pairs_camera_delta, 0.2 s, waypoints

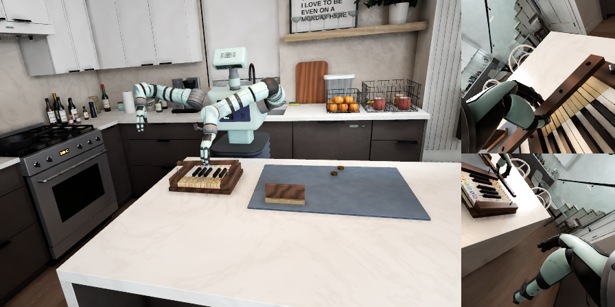R -444 -132 1501, 8 94 33, -4 33 -94, 81, tips 13 -10 103, 20 89 104, 5 90 105. L -96 32 1223, 9 94 34, 18 -35 92, 18, tips 13 -25 104, 20 -55 105, 6 -55 105. Base. Camera 1450, -8 -94 -33

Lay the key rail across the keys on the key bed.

R: position x=+1 y=+0 z=+0 thumb thumb_x=+0 thumb_y=+0 thumb_z=-1 index index_x=+0 index_y=+0 index_z=+0 middle middle_x=+0 middle_y=+0 middle_z=+0 | L: position x=-21 y=+3 z=+7 rotation rx=+0.0 ry=+3.6 rz=+1.8 grip=-14 thumb thumb_x=+1 thumb_y=-9 thumb_z=-2 index index_x=-1 index_y=+5 index_z=-2 middle middle_x=+0 middle_y=+5 middle_z=-2 | base forward=+0 left=+0 turn_left=+0.0
